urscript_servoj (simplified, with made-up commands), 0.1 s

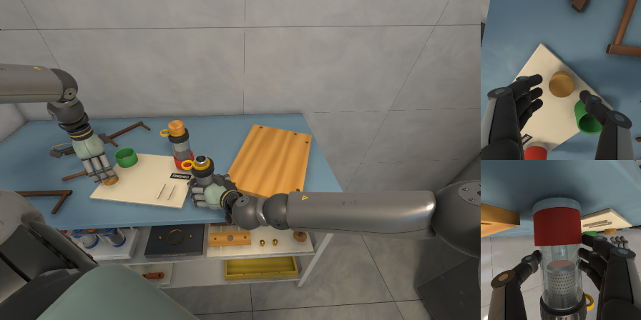R joints 88 -8 -118 93 2 -32 11, 451 358 876, 35 84 -41, -92 38 0, 54, tips 0 -38 145, 23 39 146, 0 34 146, -23 32 146. L joints -1 113 -31 86 -59 25 -34, 337 700 866, 0 -1 -100, 50 86 0, 60, tips 0 40 145, 23 -37 146, 0 -37 147, -23 -37 147. Torso joints 652. Base. Camera 126 45 1384, 64 36 -68, 49 -87 0
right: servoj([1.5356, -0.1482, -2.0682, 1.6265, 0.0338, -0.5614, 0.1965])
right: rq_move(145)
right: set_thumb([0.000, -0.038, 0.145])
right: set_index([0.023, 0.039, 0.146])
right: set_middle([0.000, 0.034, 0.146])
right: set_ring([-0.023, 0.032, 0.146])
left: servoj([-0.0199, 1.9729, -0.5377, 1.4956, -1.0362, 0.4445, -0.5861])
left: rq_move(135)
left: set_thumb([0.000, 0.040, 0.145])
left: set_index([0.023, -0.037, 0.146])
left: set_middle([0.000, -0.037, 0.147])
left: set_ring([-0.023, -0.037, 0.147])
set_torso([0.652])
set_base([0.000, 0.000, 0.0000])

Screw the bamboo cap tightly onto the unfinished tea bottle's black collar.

right: servoj([1.5333, -0.1479, -2.0702, 1.6256, 0.0414, -0.5612, 0.1936])
right: rq_move(175)
right: set_thumb([0.000, -0.005, 0.136])
right: set_index([0.023, 0.024, 0.144])
right: set_middle([0.000, 0.014, 0.141])
right: set_ring([-0.023, 0.012, 0.140])
left: servoj([-0.0137, 1.9618, -0.5480, 1.5045, -1.0253, 0.4185, -0.5701])
left: rq_move(134)
left: set_index([0.023, -0.038, 0.146])
left: set_middle([0.000, -0.038, 0.147])
left: set_ring([-0.023, -0.038, 0.147])
set_base([0.000, 0.000, -0.0005])
